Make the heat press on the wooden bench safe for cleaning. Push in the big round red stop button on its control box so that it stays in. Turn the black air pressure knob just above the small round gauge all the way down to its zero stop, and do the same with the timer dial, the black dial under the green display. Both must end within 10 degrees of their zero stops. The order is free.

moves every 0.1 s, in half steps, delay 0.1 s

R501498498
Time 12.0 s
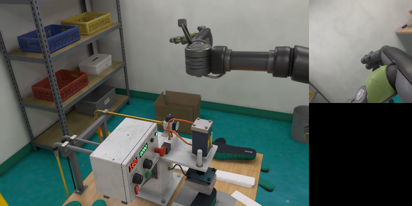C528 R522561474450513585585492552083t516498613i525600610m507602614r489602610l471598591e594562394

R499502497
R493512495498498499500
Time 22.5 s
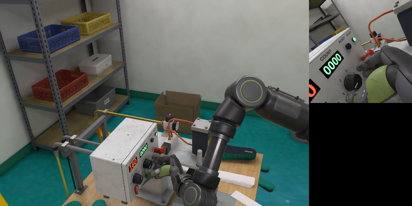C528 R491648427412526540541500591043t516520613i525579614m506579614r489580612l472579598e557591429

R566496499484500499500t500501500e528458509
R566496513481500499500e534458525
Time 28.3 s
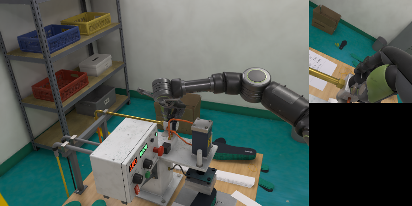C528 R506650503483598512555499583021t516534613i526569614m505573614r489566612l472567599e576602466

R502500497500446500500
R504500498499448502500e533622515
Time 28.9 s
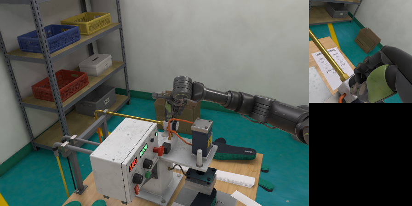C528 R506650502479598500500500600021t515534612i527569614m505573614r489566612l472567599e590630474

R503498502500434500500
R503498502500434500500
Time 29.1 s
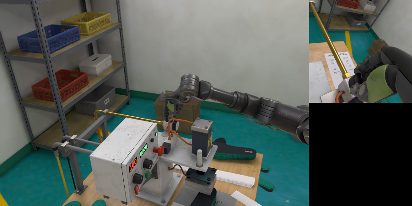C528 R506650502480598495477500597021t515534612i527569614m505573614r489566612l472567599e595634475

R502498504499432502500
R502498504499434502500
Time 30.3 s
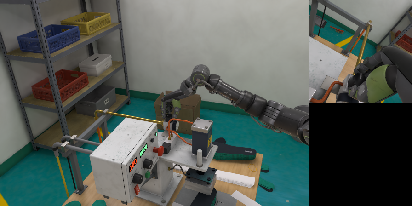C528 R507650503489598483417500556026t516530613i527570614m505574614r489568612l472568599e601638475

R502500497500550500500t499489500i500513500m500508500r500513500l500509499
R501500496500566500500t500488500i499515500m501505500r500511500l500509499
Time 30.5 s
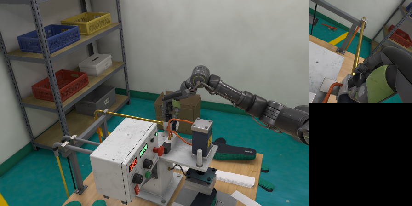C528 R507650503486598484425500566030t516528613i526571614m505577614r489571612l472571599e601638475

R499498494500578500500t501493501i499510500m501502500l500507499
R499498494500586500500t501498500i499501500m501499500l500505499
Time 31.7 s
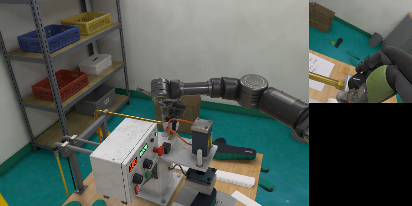C528 R506650503485598514566500575033t516525613i525575614m506575615r489576612l472576599e575608466

Rt500504500m500499500l500496501
Rt500504500i500497500r500494500l500494501
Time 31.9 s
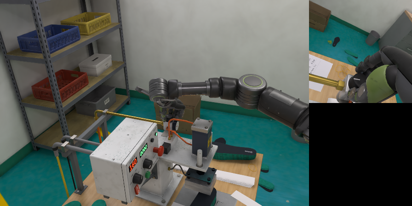C528 R506650503485598514568500573030t516527613i525574614m506573615r489573612l472575599e573607464

R502498497t500504500i500496500r500493500l500495500
Rt500505500i500495500r500493500l500495500
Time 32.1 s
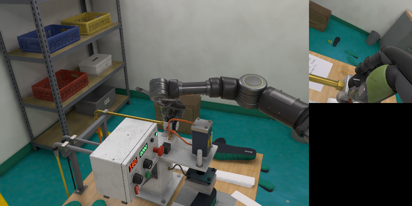C528 R506650503485598514568500574028t516529613i525572614m506574615r489570612l472572599e573607465

Rt500505500i500495500r500493500
Rt501513496i499494499m500495499r500500499
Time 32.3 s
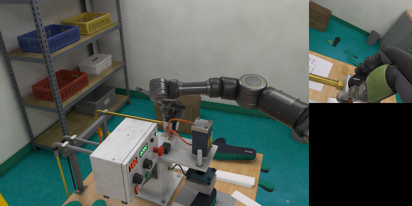C528 R506650503485598514567500574026t516530614i526571614m506574615r489565612l472568599e573607465

Rt504528487i498486497m500490497
Rt506541475i498479494m500486495
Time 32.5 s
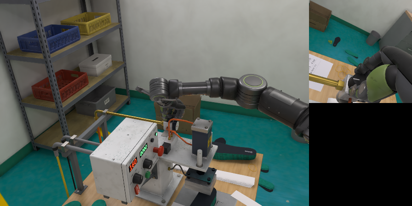C528 R506650503485598514567500574024t516531614i525569614m506573615r489564611l472568599e573607465

R502498497500490500500i498479494
R504498498500478500500t507541475i497477493m499485495r500498500l500498500
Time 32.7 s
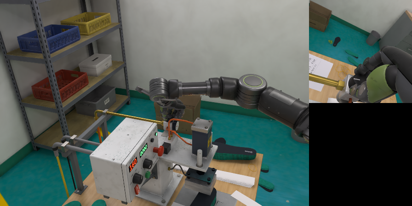C528 R506650503485598514567500574021t515533613i526568613m507572614r489566611l472568599e573607465

R506498499500464500500
R506498499500452500500t509540476
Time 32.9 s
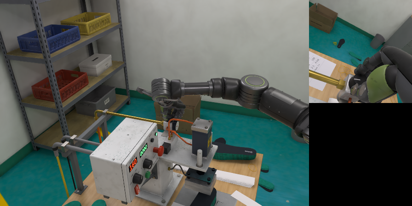C528 R505650503483598512560500580021t514533613i524568613m506573614r489565611l472567599e575609467

R507498497500442500500
R507498497500436500500
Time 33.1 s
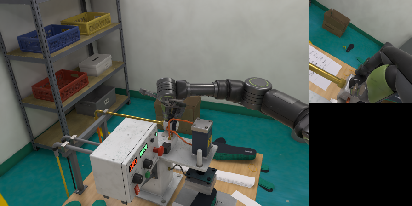C528 R505650503481598509545500589021t515532613i523568613m505572614r489564611l472566599e580613470

R505500496500434500500
R505500496500432500500
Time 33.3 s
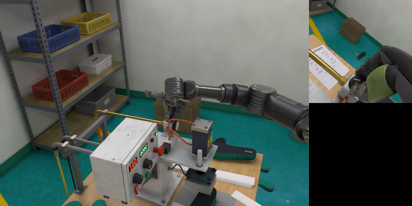C528 R506650503480598504524501597021t516532613i523568613m505571614r489564611l472566599e586620473

R507498497500432500500
R506498499503432499500
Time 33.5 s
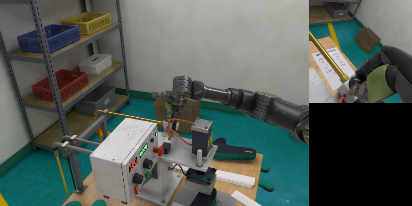C528 R506650503479598499500501600021t516532613i523568613m505571614r489564611l472566599e590627475

R506498499503434499500
R506498499500434500500
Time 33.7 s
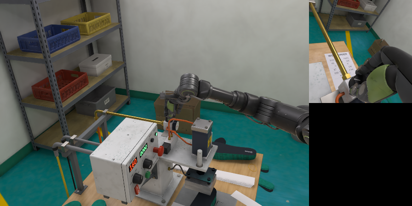C528 R506650503480598495477500597021t516532613i522568613m505571614r489564611l472566599e595633475

R504498501500432500500
R504498501500434500500
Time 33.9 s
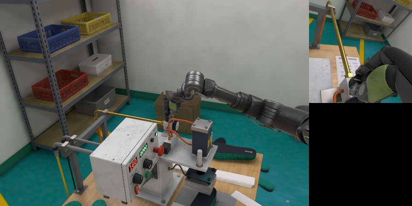C528 R506650502482598490455501589021t516532613i522568613m505571614r489564611l472566599e598636475

R504498501502438501500
R504498501502446501500t507542475m501487496
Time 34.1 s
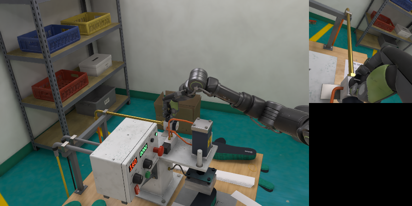C528 R506650502484598486436501577021t516532613i522568613m505571614r489564611l472566599e600638474

R504498501500458500500
R503498502500468500500t505537480i501480495m501489497l501498500
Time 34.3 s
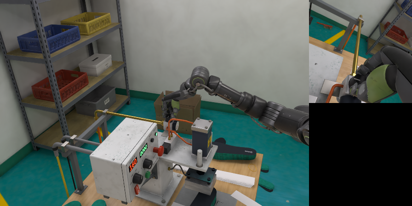C528 R506650502487598484424500565021t517532613i522569613m505571614r489564611l472566599e601639474

R504498501500480500500t500517494i501492499m501496499l500499500
R504498498500490500500t497500500i500501500m500501500l500501500
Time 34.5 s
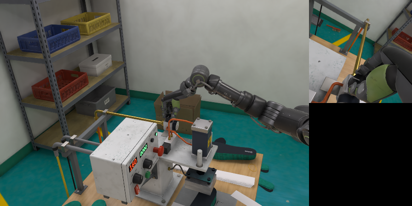C528 R506650503488598483418500557021t520532613i523569613m505570614r489564611l472565599e600639474

Rt496499500i499501500m500503500r500501500l499502500
Rt496498499i499501500m500503500r500503500l500503500
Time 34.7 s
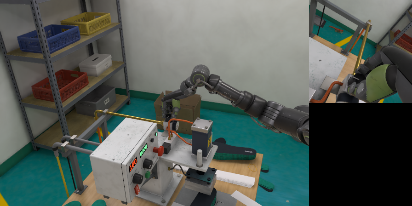C528 R506650503489598483417500556024t520531614i523570614m504571614r489564611l472566599e600639474

Rt497498499i499502500m500503500r500504500l500503500
Rt497496499i499504500m500505500r500506500l500505500
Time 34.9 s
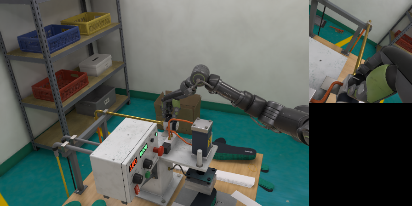C528 R506650503489598483417500556027t518529613i522571614m504573614r489565611l472567599e600639474

Rt498489500i501510500m501510500r500513500l500510499
Rt499491500i502511500m501508500l500510499
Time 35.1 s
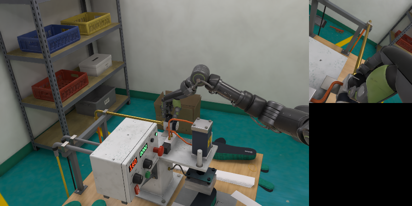C528 R507650503489598482417500555030t516527613i522572614m504576614r489569611l472570599e600639474

R501496498t500497500i503506500m502501500r500506500l500506499
R501486498t501496500i502505500m501503500r500507500l500507499
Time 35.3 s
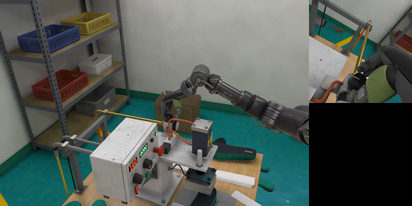C528 R507650503489598482417501555044t516521613i523580614m505582614r489577611l472577599e600639474

R501474498t500491500i501507499m501508500r500511500l500509497
R503454495502504501500t500485500i500513498m500515500r500515500l500513496
